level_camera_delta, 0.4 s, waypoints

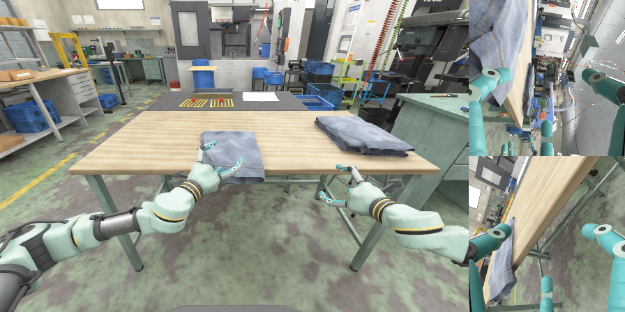R 337 398 466, -14 31 94, 5 95 -30, 100, tips 0 -58 147, 50 29 147, -50 29 147. L -35 322 503, 47 -4 88, -55 -79 25, 100, tips 0 58 146, 50 -29 147, -50 -29 147. Base. Head 0 32. Camera 427, 0 53 85, 100 0 0

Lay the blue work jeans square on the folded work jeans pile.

R500500500500500500501t500500501i500500500m500500500 L481577490488477552501t500500500i500500500m500500500 B500500500 E501500
